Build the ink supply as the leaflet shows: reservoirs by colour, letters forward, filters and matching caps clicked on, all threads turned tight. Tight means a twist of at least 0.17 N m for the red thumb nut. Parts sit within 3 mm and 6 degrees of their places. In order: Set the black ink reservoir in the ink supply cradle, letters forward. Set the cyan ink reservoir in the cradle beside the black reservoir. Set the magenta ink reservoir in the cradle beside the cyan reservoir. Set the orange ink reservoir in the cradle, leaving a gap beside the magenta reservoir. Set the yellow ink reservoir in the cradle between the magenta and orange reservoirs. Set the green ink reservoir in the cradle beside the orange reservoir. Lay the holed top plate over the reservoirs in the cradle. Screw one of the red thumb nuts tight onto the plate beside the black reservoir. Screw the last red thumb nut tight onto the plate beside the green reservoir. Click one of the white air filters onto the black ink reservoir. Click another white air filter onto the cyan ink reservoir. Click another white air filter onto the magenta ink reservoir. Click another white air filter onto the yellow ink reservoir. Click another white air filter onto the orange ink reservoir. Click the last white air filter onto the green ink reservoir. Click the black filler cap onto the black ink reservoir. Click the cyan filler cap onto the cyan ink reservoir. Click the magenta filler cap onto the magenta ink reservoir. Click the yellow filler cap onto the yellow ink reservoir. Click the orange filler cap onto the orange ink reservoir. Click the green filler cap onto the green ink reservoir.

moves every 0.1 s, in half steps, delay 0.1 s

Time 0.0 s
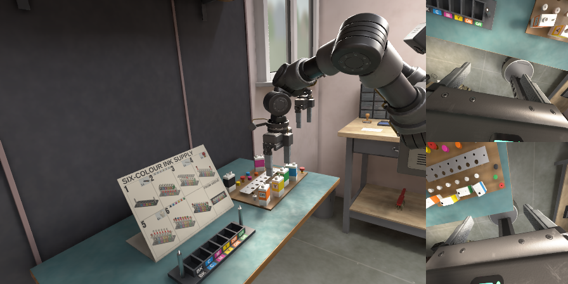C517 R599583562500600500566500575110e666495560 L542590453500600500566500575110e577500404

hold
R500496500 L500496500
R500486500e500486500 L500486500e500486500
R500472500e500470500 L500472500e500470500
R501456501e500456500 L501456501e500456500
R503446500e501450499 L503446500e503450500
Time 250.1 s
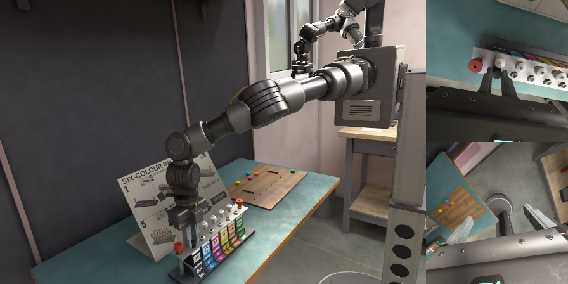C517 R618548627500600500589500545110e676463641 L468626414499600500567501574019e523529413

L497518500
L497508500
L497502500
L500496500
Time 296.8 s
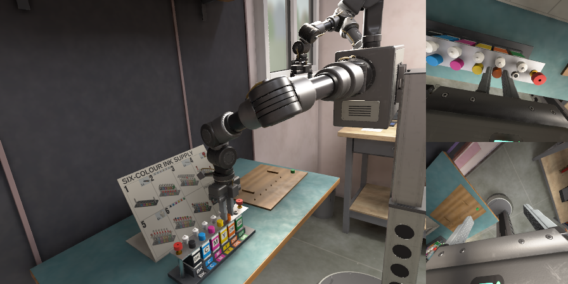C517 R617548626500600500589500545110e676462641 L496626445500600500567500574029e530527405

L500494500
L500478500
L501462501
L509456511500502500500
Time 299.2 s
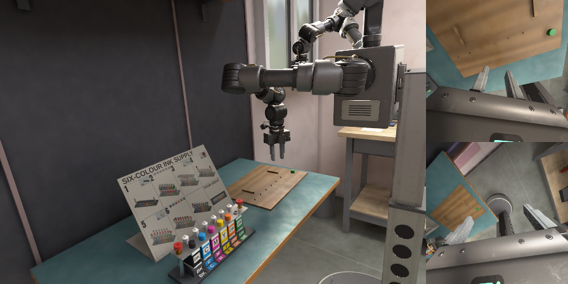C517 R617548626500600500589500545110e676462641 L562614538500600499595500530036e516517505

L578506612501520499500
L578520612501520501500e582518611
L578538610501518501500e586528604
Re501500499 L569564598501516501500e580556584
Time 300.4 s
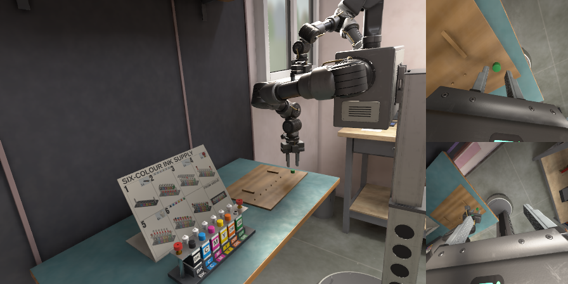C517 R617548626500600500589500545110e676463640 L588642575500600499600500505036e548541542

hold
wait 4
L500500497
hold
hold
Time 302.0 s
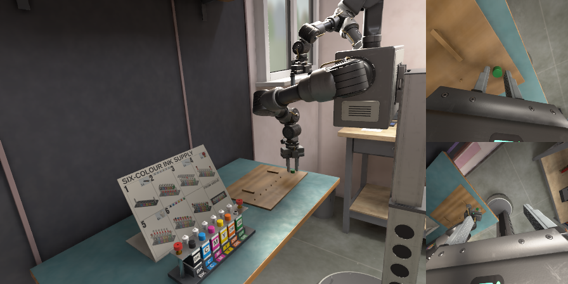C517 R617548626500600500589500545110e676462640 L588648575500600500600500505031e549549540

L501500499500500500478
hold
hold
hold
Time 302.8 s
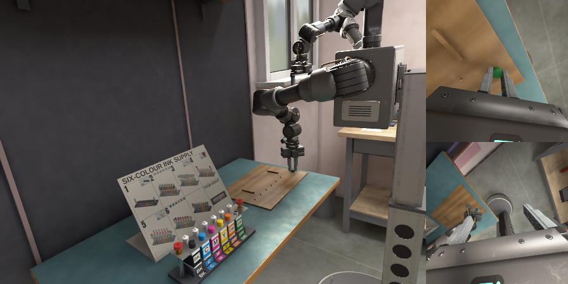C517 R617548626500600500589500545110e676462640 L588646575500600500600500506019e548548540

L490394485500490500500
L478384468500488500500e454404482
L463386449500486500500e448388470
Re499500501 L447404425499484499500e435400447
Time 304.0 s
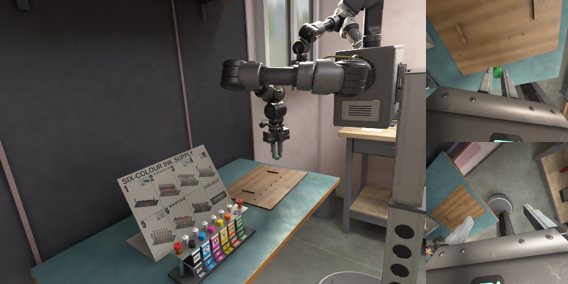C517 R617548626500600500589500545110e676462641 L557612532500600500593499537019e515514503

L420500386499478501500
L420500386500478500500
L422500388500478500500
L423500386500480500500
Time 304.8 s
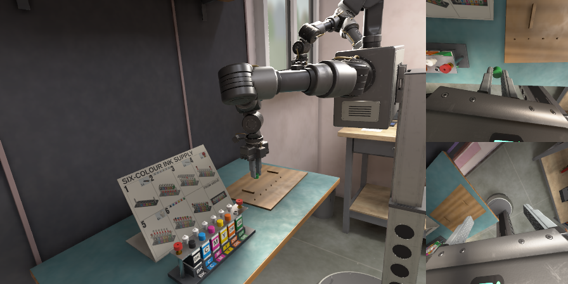C517 R617548626500600500589500545110e676463641 L526612488500600500579500561019e512517439

L422500388500482500500
L422500390499484501500e557510405
L426502395499486501500
L438510411499488501500
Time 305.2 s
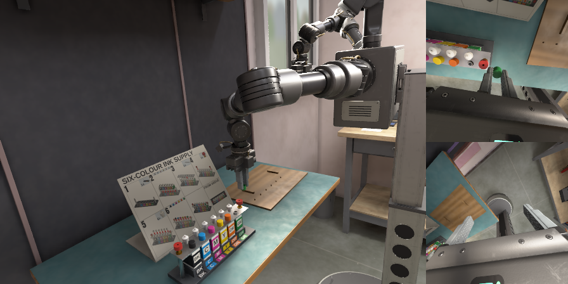C517 R617548626500600500589500545110e676463641 L513612470501600501572499569019e523520414

L450518431499490501500
L466526457
L481528477499496501500
L494520492
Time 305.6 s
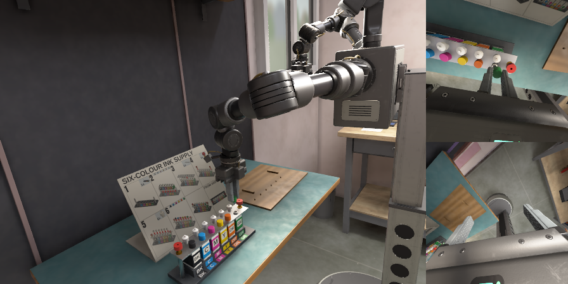C517 R617548626500600500589500545110e676462641 L502616455500600500567500574019e529523406

hold
hold
hold
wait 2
L500500503
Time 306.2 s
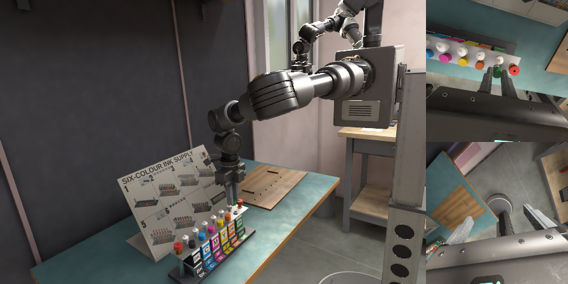C517 R617548626500600500589500545110e676462641 L502618454500600500567500574019e529523406

hold
hold
hold
L507512496
L511524491
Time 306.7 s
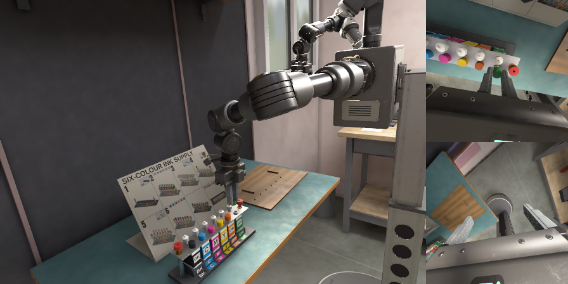C517 R617548626500600500589500545110e676462641 L502618454500600500567500574019e529523406

L510530493
L504526496
L501524499
L500524500
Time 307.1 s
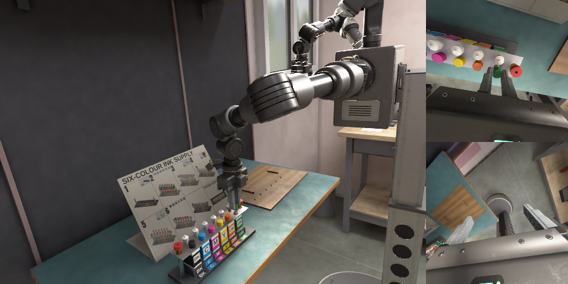C517 R617548626500600500589500545110e676462641 L503622453500600500567500574019e529524406

hold
L500506500
hold
hold
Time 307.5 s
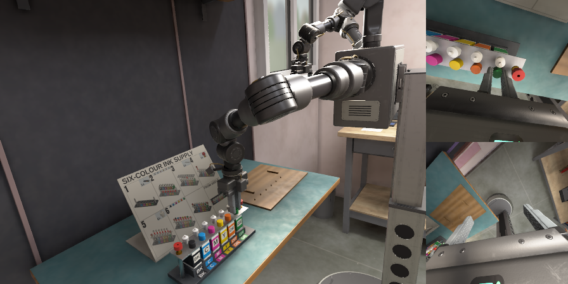C517 R617548626500600500589500545110e676462641 L503626453500600500567500574019e528525407

hold
L500510500
L500518500
L500524500
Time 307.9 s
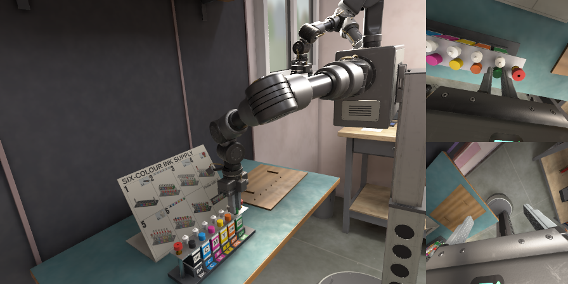C517 R617548626500600500589500545110e676462641 L503626453500600500567500574019e528525407

L500530500
L500530500
L500528500
L500520500
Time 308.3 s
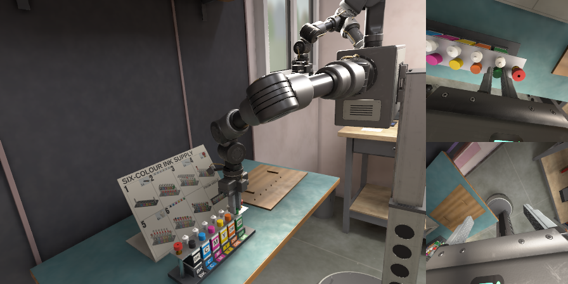C517 R618548626500600500589500545110e676462641 L503626453499600499567501575019e528525408

L500510500
L500502500
L500496500
hold
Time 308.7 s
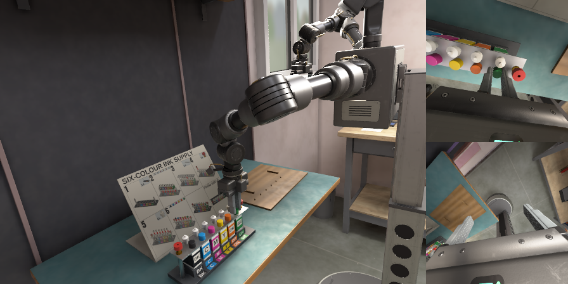C517 R617548626500600500589500545110e676463641 L503626453500600500567500574019e528525407

L501494501
hold
hold
L500498503500500500511
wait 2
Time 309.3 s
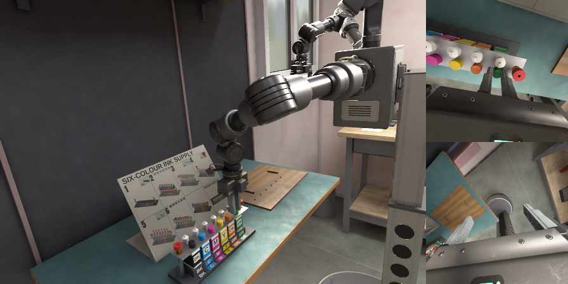C517 R617548626500600500589500545110e676462641 L503626453500600500567500574019e528525407

L501492501
L501478499
L500460500500500500507
L497442509
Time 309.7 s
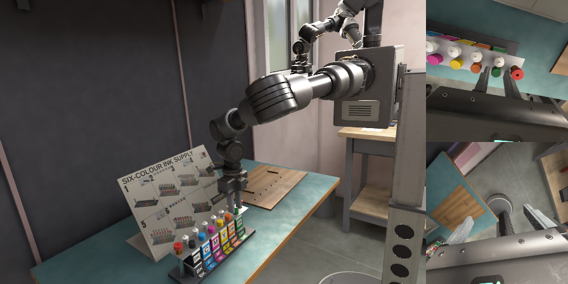C517 R617548626500600500589500545110e676462641 L503624453500600500567500574030e528525407

L495428523500500500526
L490418537
L484416546500500500529
L482420549
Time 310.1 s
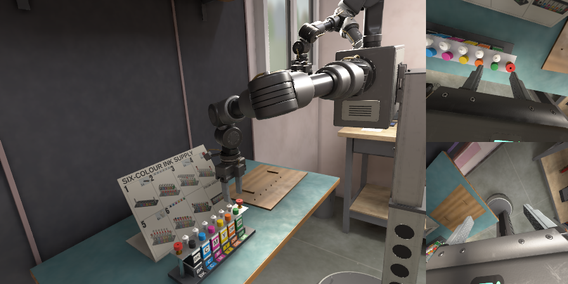C517 R617548626500600500589500545110e676462641 L502611456500600500567500575063e528522406

L482430546e477460533
L487448537e480460533
L491464527e485466527
L496482516
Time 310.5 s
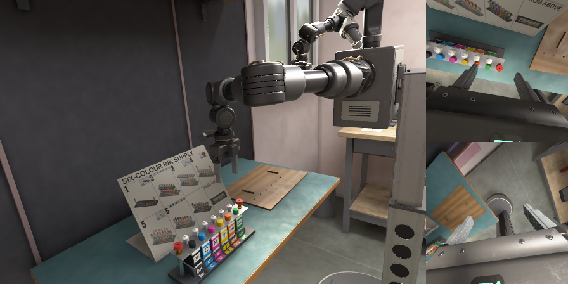C517 R617548626500600500589500545110e676463641 L499598465500600500567500574080e524516413

hold
hold
hold
hold
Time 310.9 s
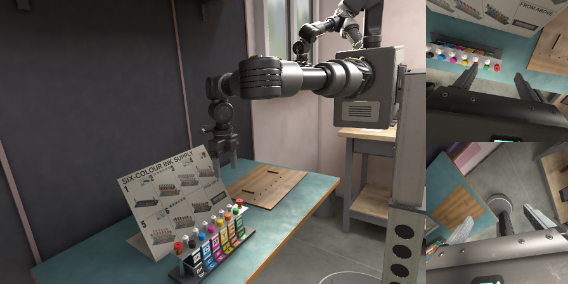C517 R617548626500600500589500545110e676463640 L499595467500600500567500574080e523514415

hold
L501500499
hold
hold
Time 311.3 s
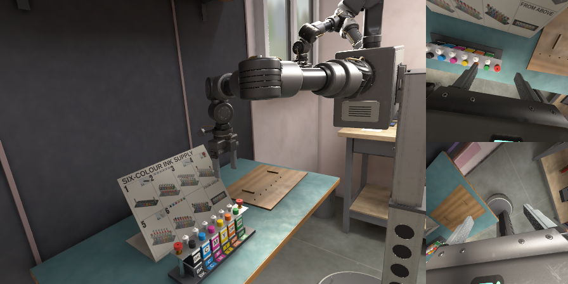C517 R617548626500600500589500545110e676463641 L498595467500600500567500574080e523514414

hold
hold
hold
hold
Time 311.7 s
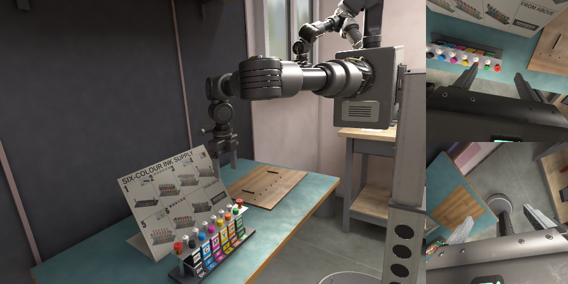C517 R617548626500600500589500545110e676463641 L498595467500600500567500574080e523514414

hold
hold
hold
hold
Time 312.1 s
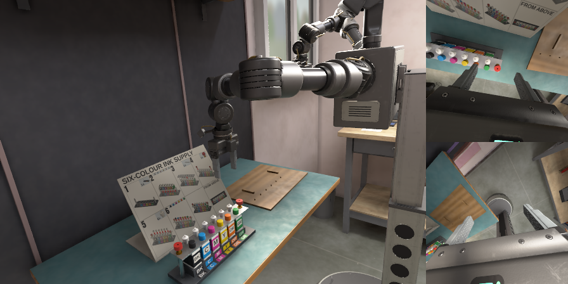C517 R617548626500600500589500545110e676463641 L499595467500600500567500574080e523514414

hold
hold
hold
hold
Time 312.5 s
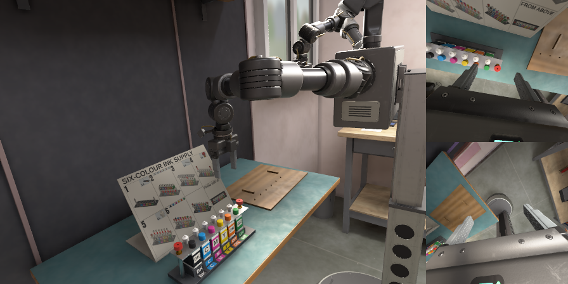C517 R617548626500600500589500545110e676463641 L498595467500600500567500574080e523514414

done
